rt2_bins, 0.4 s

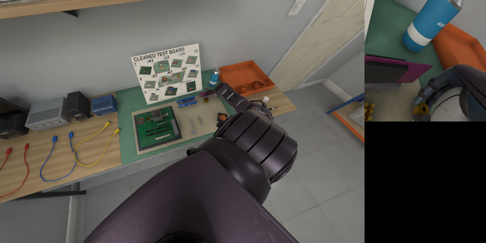R 348 -599 25, 0 0 -100, 36 -93 0, 10, tips 12 28 104, 21 49 106, 5 52 105, -8 34 54, -18 33 48. Base. Head -42 62. Camera 98 -47 702, 35 -31 -88, -67 -74 0

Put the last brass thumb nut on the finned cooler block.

0 132 141 157 128 128 136 255 128 128 128 128 128 128 128 126 127 128 128 126 129 128 126 128 128 128 128 128
